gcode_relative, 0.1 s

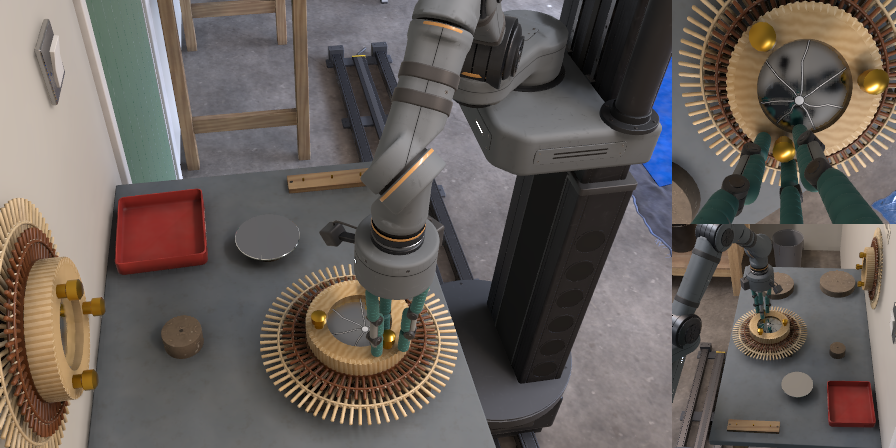R 379 436 100, 0 0 -100, 6 -100 0, 28. Camera 544 1012 886, -12 -71 -69, -99 16 0

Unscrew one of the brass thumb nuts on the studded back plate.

G91 G1 X0.0 Y0.1 Z0.0 A0.0 B0.0 C-6.2 S27.9
